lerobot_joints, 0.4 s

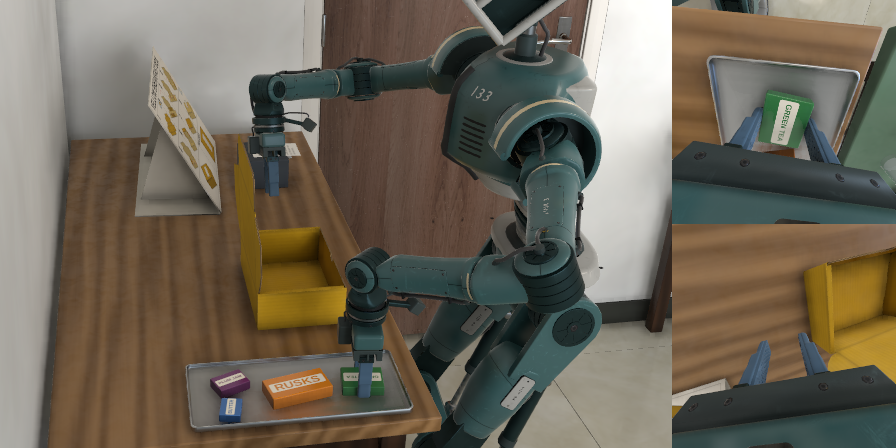R joints 58 50 -57 99 85 -90 39, 465 -209 121, -3 30 -95, -7 95 30, 40. L joints 59 73 -84 116 -109 73 -139, 360 328 20, 0 0 -100, 9 100 0, 57. Torso joints 402. Base. Camera 639 1604 976, -15 -88 -46, -99 15 4
{"right_j1.pos": 58.4, "right_j2.pos": 49.7, "right_j3.pos": -57.4, "right_j4.pos": 98.8, "right_j5.pos": 85.4, "right_j6.pos": -89.5, "right_j7.pos": 38.6, "right_grip.pos": 36, "left_j1.pos": 59.1, "left_j2.pos": 72.6, "left_j3.pos": -83.8, "left_j4.pos": 115.9, "left_j5.pos": -108.8, "left_j6.pos": 73.3, "left_j7.pos": -139.3, "left_grip.pos": 52, "t1.pos": 401.7, "forward.pos": 0.0, "left.pos": 0.0, "turn_left.pos": 0.0}

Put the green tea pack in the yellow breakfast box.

{"right_j1.pos": 58.4, "right_j2.pos": 49.7, "right_j3.pos": -57.4, "right_j4.pos": 98.8, "right_j5.pos": 85.4, "right_j6.pos": -89.5, "right_j7.pos": 38.6, "right_grip.pos": 36, "left_j1.pos": 64.4, "left_j2.pos": 74.4, "left_j3.pos": -79.2, "left_j4.pos": 120.3, "left_j5.pos": -102.9, "left_j6.pos": 81.5, "left_j7.pos": -138.7, "left_grip.pos": 49, "t1.pos": 401.7, "forward.pos": -0.2, "left.pos": -0.1, "turn_left.pos": 0.0}
